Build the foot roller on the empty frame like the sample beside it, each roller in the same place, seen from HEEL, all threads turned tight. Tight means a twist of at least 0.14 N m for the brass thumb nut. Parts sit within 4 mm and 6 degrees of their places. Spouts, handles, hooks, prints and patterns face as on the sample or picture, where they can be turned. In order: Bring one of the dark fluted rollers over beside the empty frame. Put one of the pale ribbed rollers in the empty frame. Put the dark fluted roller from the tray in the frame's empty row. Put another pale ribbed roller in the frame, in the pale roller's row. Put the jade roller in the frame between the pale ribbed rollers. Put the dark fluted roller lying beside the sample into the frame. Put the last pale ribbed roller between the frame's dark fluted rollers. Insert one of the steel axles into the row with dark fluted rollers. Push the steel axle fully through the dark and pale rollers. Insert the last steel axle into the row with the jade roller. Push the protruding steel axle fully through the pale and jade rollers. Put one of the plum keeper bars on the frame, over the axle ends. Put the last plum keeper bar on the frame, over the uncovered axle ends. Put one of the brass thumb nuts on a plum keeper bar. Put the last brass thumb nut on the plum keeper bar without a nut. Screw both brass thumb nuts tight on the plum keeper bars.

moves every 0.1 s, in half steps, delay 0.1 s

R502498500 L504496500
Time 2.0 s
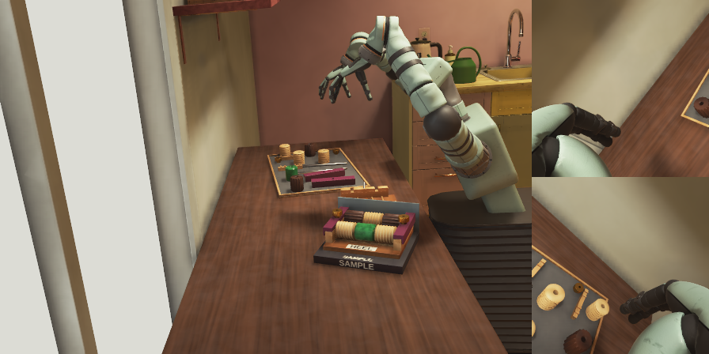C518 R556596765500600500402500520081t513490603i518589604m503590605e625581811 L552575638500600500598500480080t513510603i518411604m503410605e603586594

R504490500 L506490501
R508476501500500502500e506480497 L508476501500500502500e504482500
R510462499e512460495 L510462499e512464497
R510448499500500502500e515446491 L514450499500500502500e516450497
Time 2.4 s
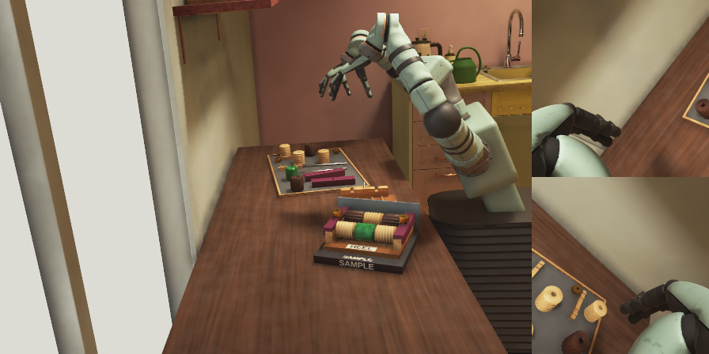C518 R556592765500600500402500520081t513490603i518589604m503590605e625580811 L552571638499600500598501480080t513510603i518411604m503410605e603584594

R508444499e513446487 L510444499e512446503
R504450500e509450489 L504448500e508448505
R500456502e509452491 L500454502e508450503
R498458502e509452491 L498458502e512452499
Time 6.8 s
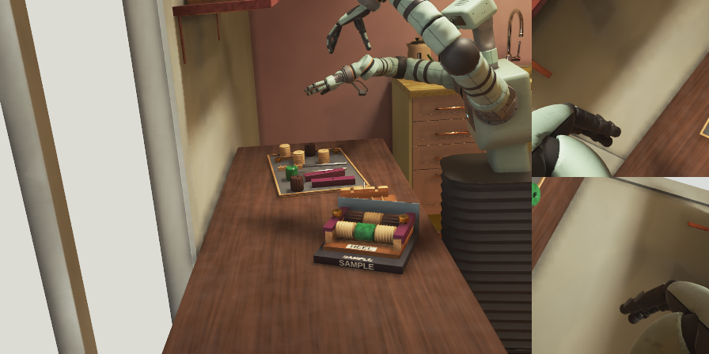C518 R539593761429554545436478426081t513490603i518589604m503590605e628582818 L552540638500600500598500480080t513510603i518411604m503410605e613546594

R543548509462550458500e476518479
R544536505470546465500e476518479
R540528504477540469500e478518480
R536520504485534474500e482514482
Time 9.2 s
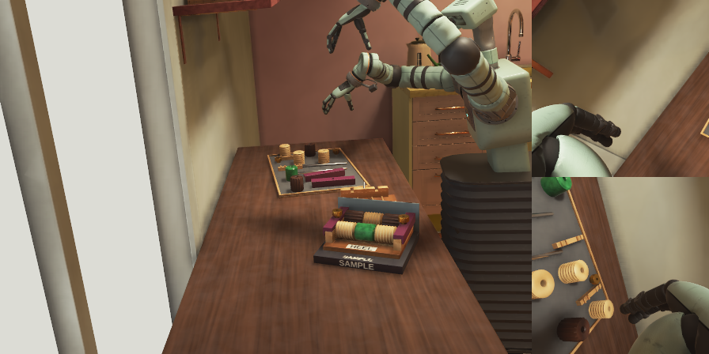C518 R558608763493591541401500484081t513490603i518589604m503590605e620589810 L552540638500600500598500481080t513510603i518411604m503410605e612546593

B508540518
B509549522
B509554525
B510555525
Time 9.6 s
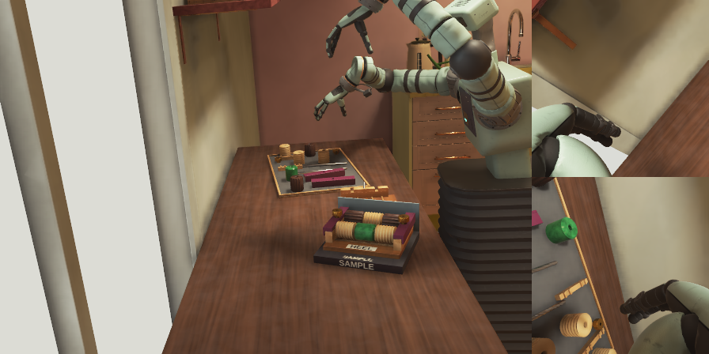C518 R547609736491591541402500479081t513490603i518589604m503590605e607589790 L548541611500600500599500487080t513510603i518411604m503410605e612546574

B509550523
B507540519
B505528513
B503514507
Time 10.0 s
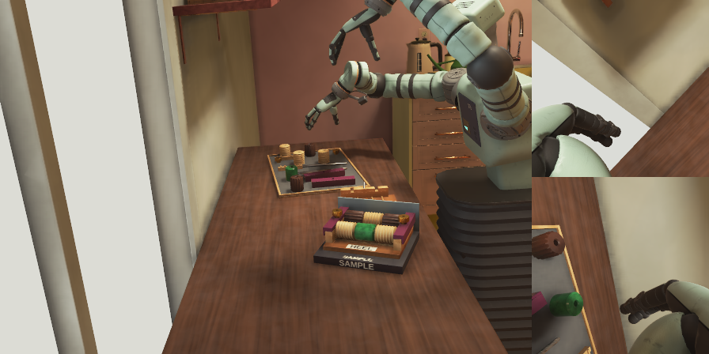C518 R537608707489590541404501472081t513490603i518589604m503590605e594589765 L547541582500600501600500493080t513510603i518411604m503410605e613546549

hold
hold
hold
hold
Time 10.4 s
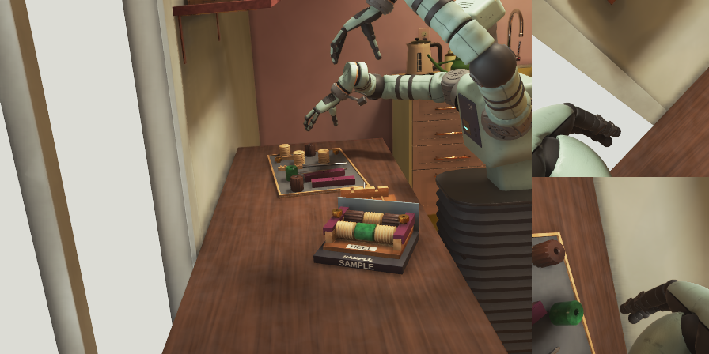C518 R537609706488591540404500472081t513490603i518589604m503590605e592589761 L547540582500600500600500494080t513510603i518411604m503410605e613545545

hold
hold
hold
hold
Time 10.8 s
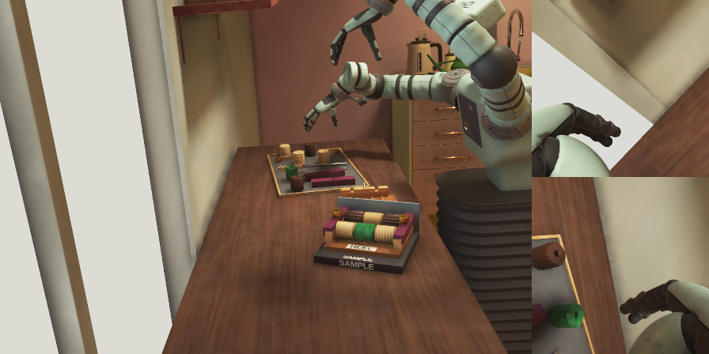C518 R536608705488591541404500472081t513490603i518589604m503590605e591589760 L547540580500600500600500494080t513510603i518411604m503410605e613546545

hold
hold
E488512
E463537
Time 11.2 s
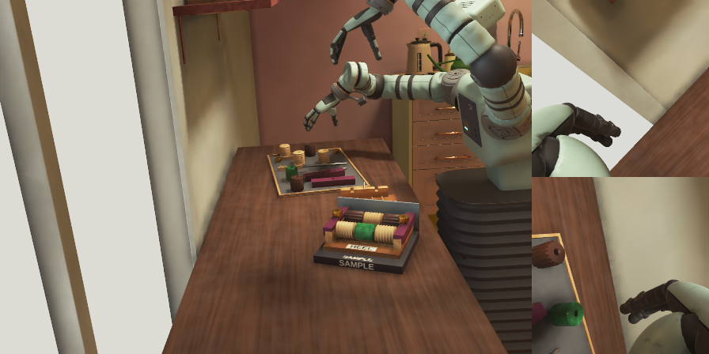C518 R536608705488591541404500472081t513490603i518589604m503590605e591589760 L547540581500600500600500494080t513510603i518411604m503410605e613546545

E435564
E422577
E432567
hold
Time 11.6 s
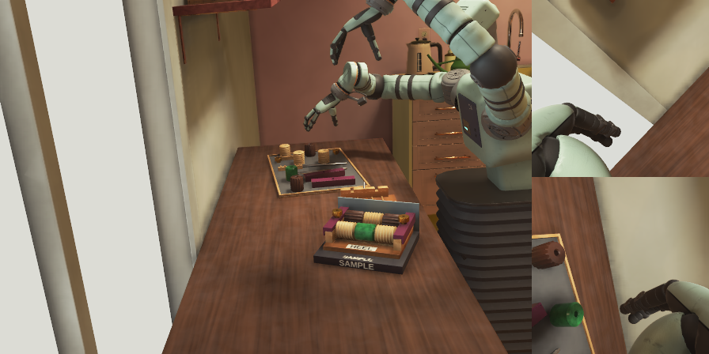C518 R536608705488591541404500472081t513490603i518589604m503590605e591589760 L547540580500600500600500494080t513510603i518411604m503410605e613546545

hold
hold
hold
hold
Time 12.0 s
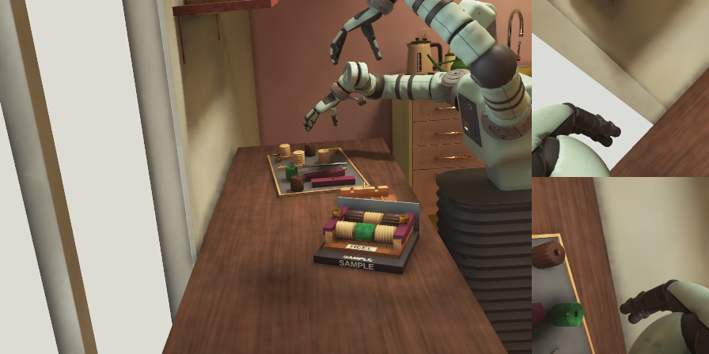C518 R536608705488591541404500472081t513490603i518589604m503590605e591589760 L547540580500600500600500494080t513510603i518411604m503410605e613546545

hold
hold
hold
hold
Ri501500500m501500500
Ri502500500
Rm502500500
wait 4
R497504492502500502500t500504501i500493501m500496500
R490510483506502501500t500509501i500487501m500490500
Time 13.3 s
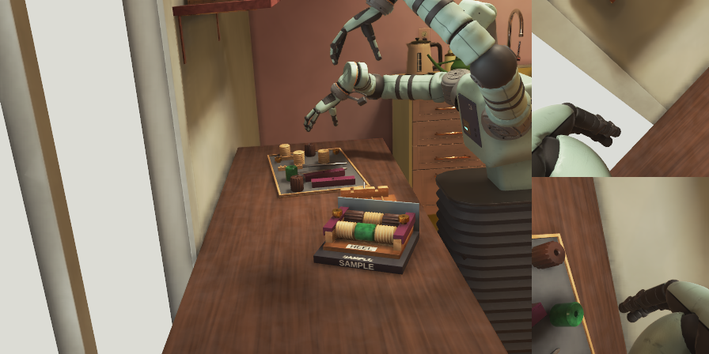C518 R536609705488591541404500472081t513490603i520589604m505590605e591589760 L547540581500600500600500494080t513510603i518411604m503410605e613546545

R478522468510504503500t500511501i500486501m500488500
R468534455515506504500t500512500i500495500m500488500
R459544440517508504500t500504500i500496500m500495500
R449552428521508506500t500505500m500495500
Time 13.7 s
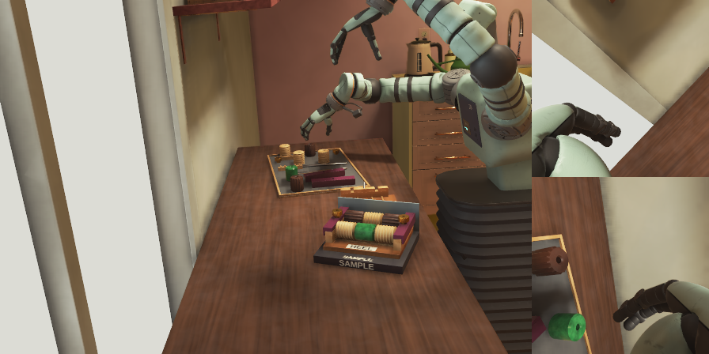C518 R530615697488586549403501476061t513502605i520576606m505577605e586591751 L547540581500600500600500494080t513510603i518411604m503410605e613546545

R447558424523508507500t500505500i500497500
R449556426523508507500t500517499i500493500m500492499
R456550437519506506500t500503500i500499500m500498500
R466538450515504506500t500497500m500501500
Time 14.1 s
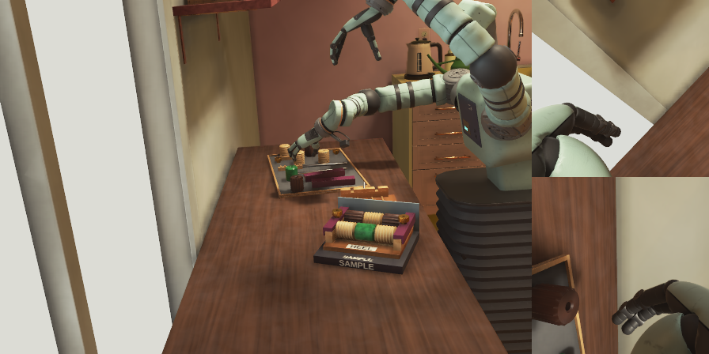C518 R518628681490576564402502483047t513511604i520571606m505571605e579596727 L547540580500600500600500494080t513510603i518411604m503410605e613546545

R478526466511502505500
R487516479506500503500m500502500
R495506491
hold
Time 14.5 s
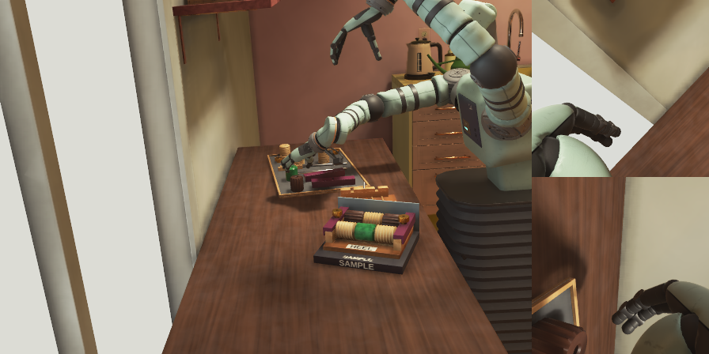C518 R513633674490571570401501485055t513506605i520572606m505573605e579598712 L547540580500600500600500494080t513510603i518411604m503410605e613546545

hold
R502496504500500500500
hold
R502498502
